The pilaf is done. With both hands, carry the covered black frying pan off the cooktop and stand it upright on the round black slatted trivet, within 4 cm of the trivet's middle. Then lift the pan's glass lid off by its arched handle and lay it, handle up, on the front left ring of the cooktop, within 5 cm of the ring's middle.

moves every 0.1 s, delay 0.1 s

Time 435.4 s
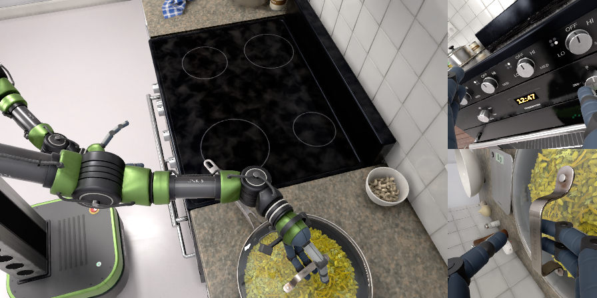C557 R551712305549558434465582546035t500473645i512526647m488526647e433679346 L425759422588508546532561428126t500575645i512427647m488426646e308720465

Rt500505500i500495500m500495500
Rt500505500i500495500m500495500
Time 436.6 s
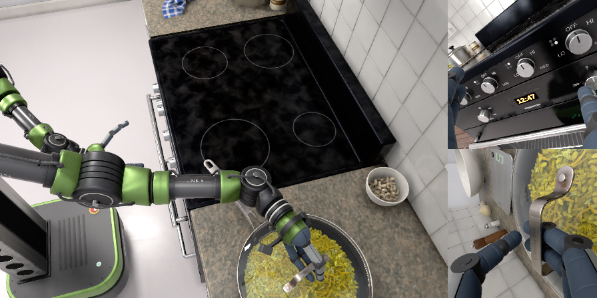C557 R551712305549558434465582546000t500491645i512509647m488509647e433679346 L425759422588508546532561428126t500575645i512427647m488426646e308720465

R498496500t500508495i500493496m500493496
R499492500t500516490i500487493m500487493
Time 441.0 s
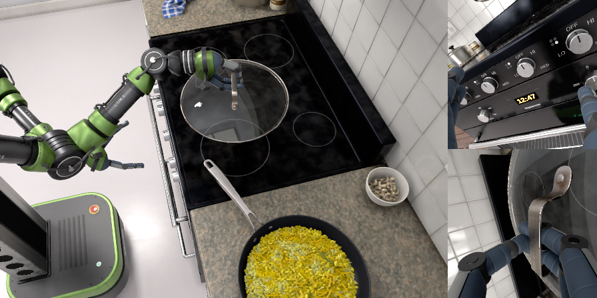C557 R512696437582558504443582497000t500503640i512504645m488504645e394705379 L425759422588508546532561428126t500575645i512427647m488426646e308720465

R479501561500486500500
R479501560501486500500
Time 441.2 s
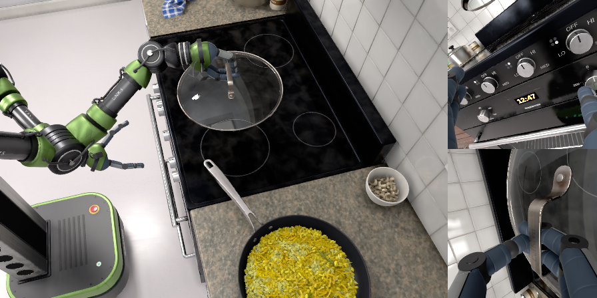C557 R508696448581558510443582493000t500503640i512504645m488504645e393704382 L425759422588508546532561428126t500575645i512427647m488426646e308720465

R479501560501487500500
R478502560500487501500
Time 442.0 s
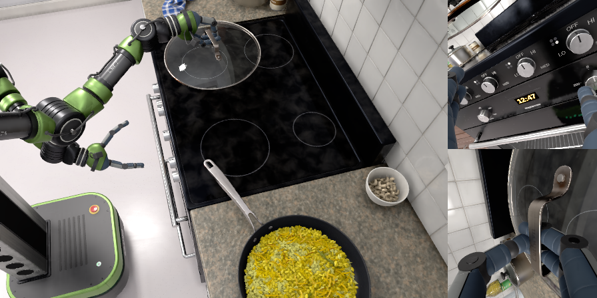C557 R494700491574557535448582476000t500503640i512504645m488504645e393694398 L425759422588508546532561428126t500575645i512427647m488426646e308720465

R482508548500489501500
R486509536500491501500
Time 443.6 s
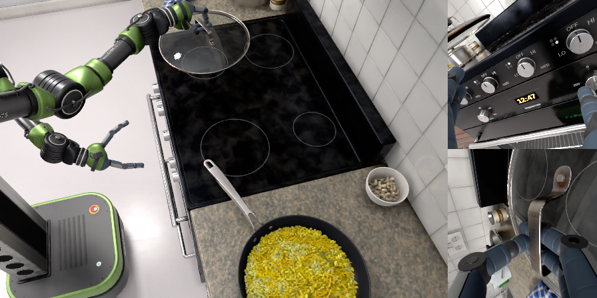C557 R487707513568557546453582468000t500503639i512504645m488504645e394682408 L425759422588508546532561428126t500575645i512427647m488426646e308720465

R498501498e501503500 L499503498e501504499
R498508498e501510500 L499511498e501512499
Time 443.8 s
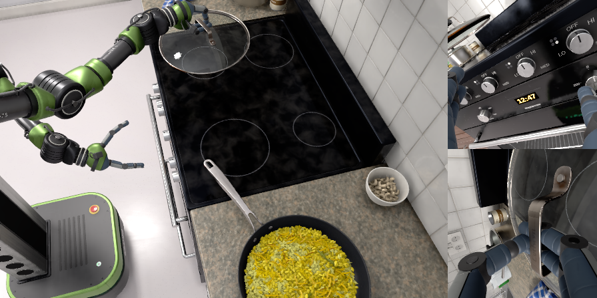C557 R487707513568557546453582468000t500503639i512504645m488504645e394682408 L425759422588508546532561428126t500575645i512427647m488426646e308720465

R498518498e501518501 L499520498e501520499
R499525499e502522501 L499527499e501525499
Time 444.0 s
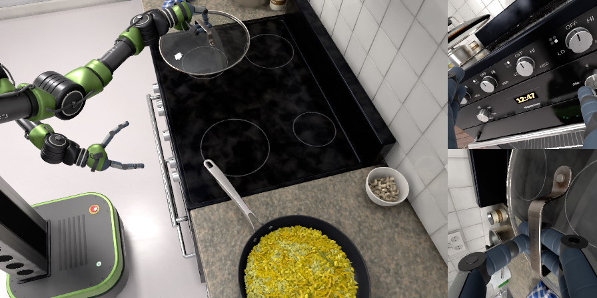C557 R487708513568557546453582468000t500503639i512504645m488504645e394683408 L425760422588508546532561428126t500575645i512427647m488426646e308721465

R499529499e502523502 L499531499e501527498
R499526499e502524501 L499529499e501527499
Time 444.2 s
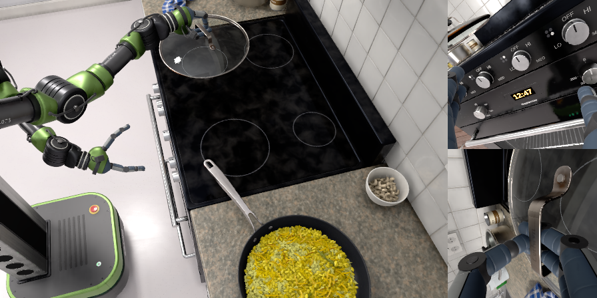C557 R487713513568557546453582468000t500503639i512504645m488504645e394687408 L425765422588508546532561428126t500575645i512427647m488426646e308725465

R499524498e501525501 L499527499e501527499
R498524498e501525500 L499526499e500527499
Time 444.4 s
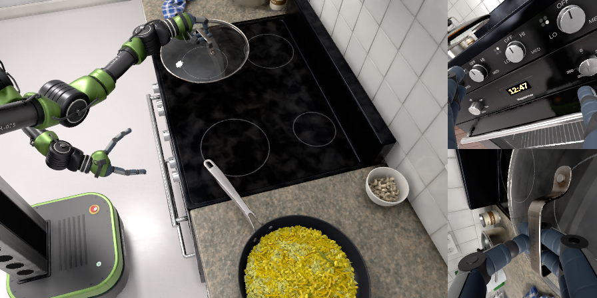C557 R487719513568557546453582468000t500503639i512504645m488504645e395692409 L425771422588508546532561428126t500575645i512427647m488426646e309730464

R498524498e501525501 L499526499e500527499
R498523498e501525501 L499526499e500527499
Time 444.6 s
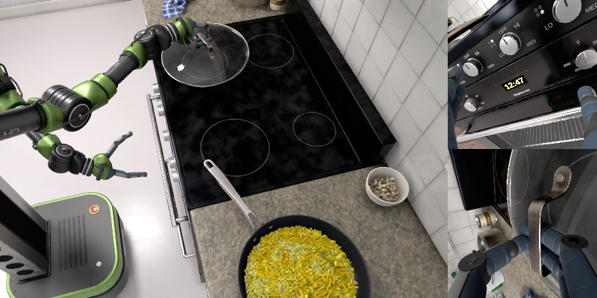C557 R487723513568557546453582468000t500503639i512504645m488504645e395696409 L425775422588508546532561428126t500575645i512427647m488426646e309735464

R499519499e501525500 L499522499e500526500
R499511499e501520500 L499514499e499521500
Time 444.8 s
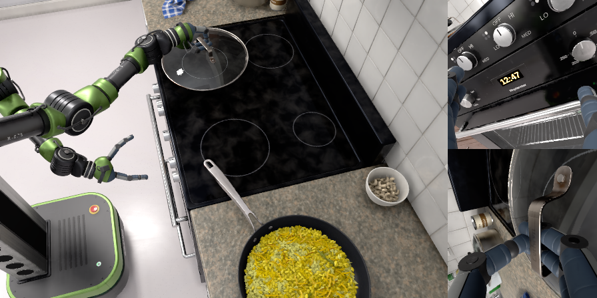C557 R487728513568557546453582468000t500503639i512504645m488504645e394701408 L425780422588508546532561428126t500575645i512427647m488426646e308740464

hold
hold
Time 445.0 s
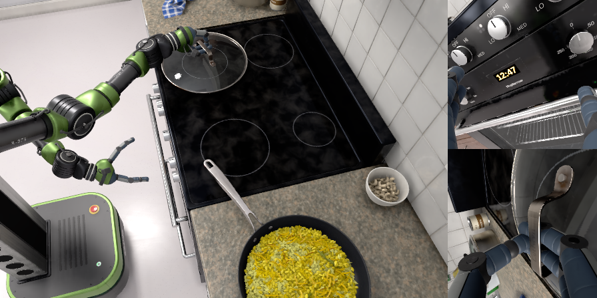C557 R487731513568557546453582468000t500503640i512504645m488504645e394706408 L425783422588508546532561428126t500575645i512427647m488426646e308744465

hold
hold
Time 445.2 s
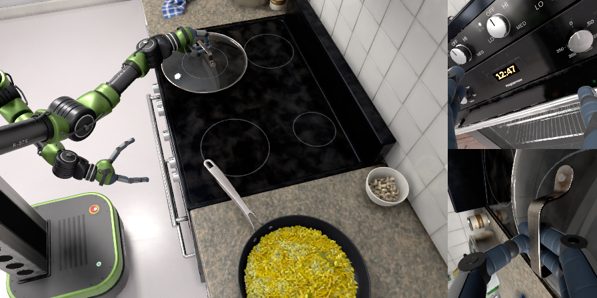C557 R487731513568557546453582468000t500503640i512504645m488504645e395707409 L425784422588508546532561428126t500575645i512427647m488426646e308745465

R499501498t500509494i500487493m500487493
Rt500494501i500501498m500501498
R499500498t500477505i500516501m500516501
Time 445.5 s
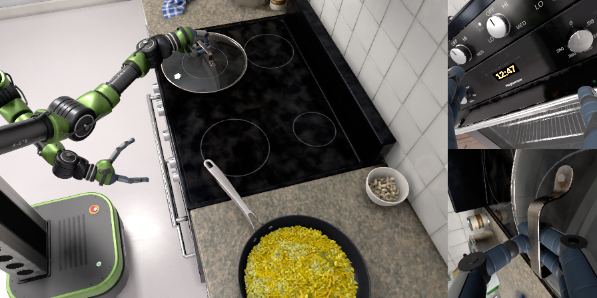C557 R487731513568557546453582468000t500503640i512504645m488504645e395706409 L425784422588508546532561428126t500575645i512427647m488426646e308745465

Rt500471506i500520502m500520502
Ri500518502m500518502
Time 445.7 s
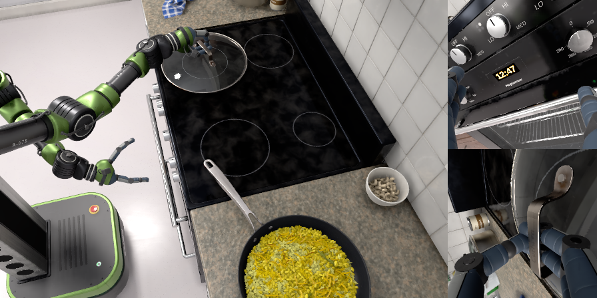C557 R487731513568557546453582468000t500498640i512507644m488507644e395706409 L425784422588508546532561428126t500575645i512427647m488426646e308745465

Ri500511501m500511501
hold
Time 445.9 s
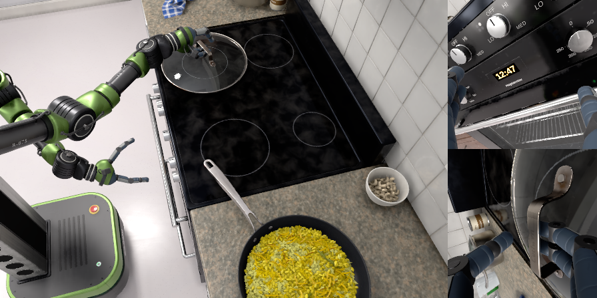C557 R487731513568557546452582468026t500477645i512520646m488520646e395706409 L425784422588508546532561428126t500575645i512427647m488426646e308745465

hold
R497498497
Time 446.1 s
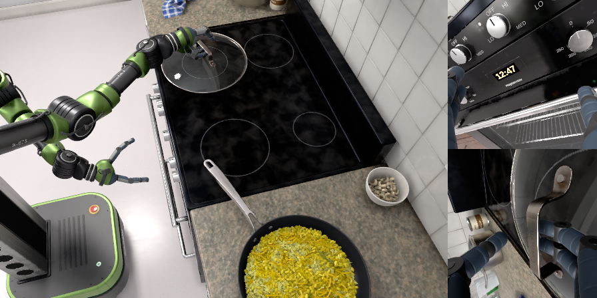C557 R487731513568558546452582468034t500473646i512525646m488525646e395706409 L425784422588508546532561428126t500575645i512427647m488426646e308745465

R493495495m500501500
R486492490
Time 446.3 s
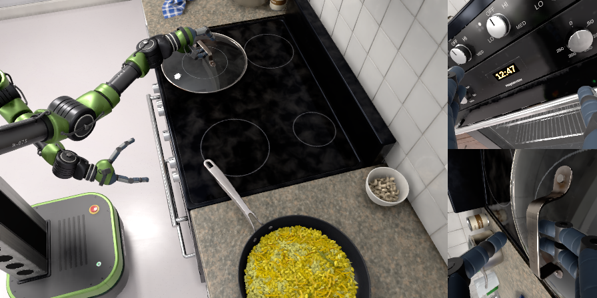C557 R487731513568558546452582468035t500473646i512525646m488525646e395706408 L425784422588508546532561428126t500575645i512427647m488426646e308745465

R477490484
R468486477
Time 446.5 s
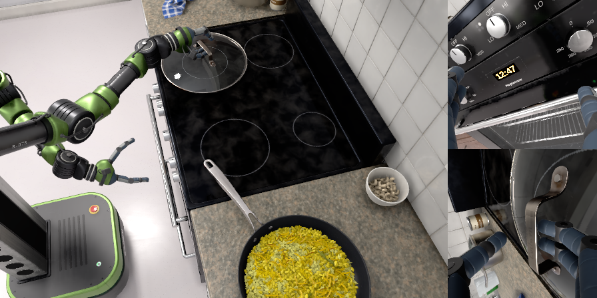C557 R485730512568558546452582468036t500473646i512525646m488526646e393709407 L425784422588508546532561428126t500575645i512427647m488426646e308745465

R462477472
R459468471
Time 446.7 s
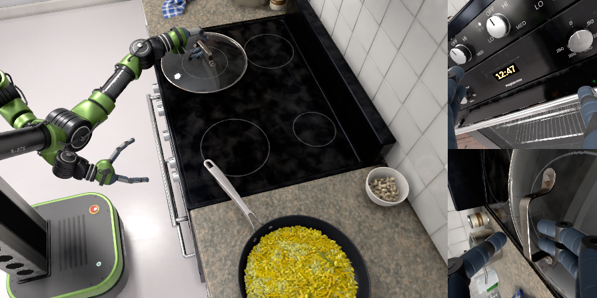C557 R480729509568558546452582468036t500473646i512525646m488526646e389716403 L425784422588508546532561428126t500575645i512427647m488426646e308745465

R460462472
R464461475
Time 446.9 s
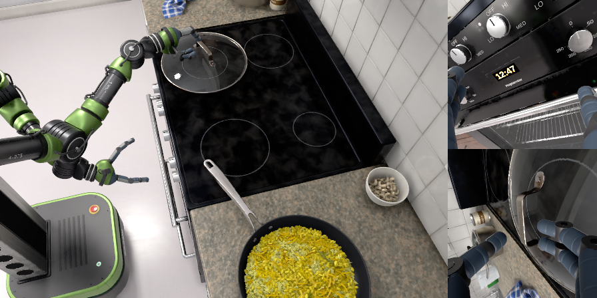C557 R473724504568558546452582468036t500473646i512526646m488526646e385722398 L425784422588508546532561428126t500575645i512427647m488426646e308745465

R469464478
R477473484
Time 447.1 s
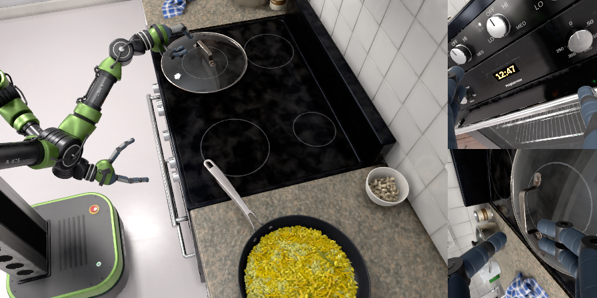C557 R467717499568558546452582468036t500473646i512526646m488526646e382726395 L424784422588508546532561428126t500575645i512427647m488426646e308745465

R488484491
hold
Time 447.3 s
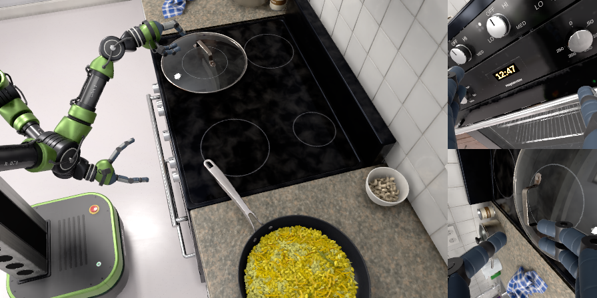C557 R462712496568558546452582467036t500473646i512526646m488526646e380728394 L424784422588508546532561428126t500575645i512427647m488426646e308745465

hold
R499499499
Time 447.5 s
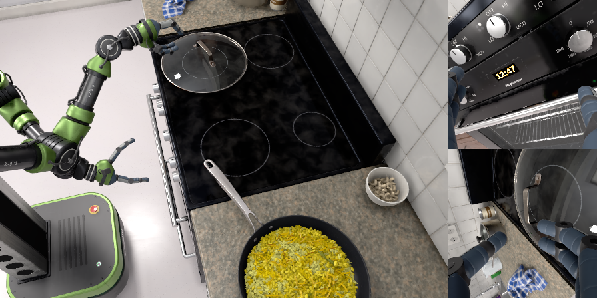C557 R461710495568558546452582467036t500473646i512526646m488526646e379728394 L425784422588508546532561428126t500575645i512427647m488426646e308745465

hold
hold
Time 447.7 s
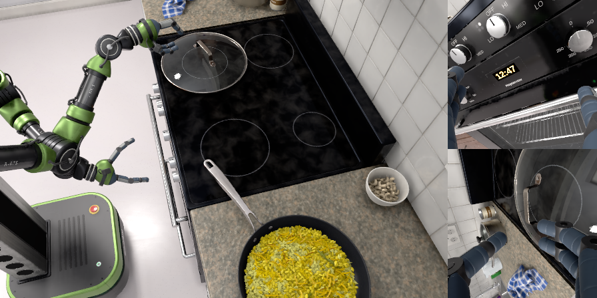C557 R461710495568558546452582467036t500473646i512526646m488526646e379728394 L425784422588508546532561428126t500575645i512427647m488426646e308745465

hold
hold
